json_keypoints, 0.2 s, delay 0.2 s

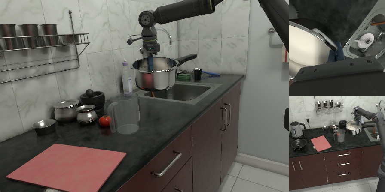R 602 -362 377, -1 -15 -99, 1 -99 15, 3. Camera 769 630 528, -12 -95 -28, -99 15 -8
{"arm": {"points": [603.2, -344.1, 495.9, 602.1, -351.2, 375.6, 602.4, -373.8, 379.1]}}

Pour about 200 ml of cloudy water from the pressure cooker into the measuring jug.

{"arm": {"points": [659.3, -339.5, 547.9, 653.6, -359.8, 429.3, 650.1, -379.2, 434.5]}}
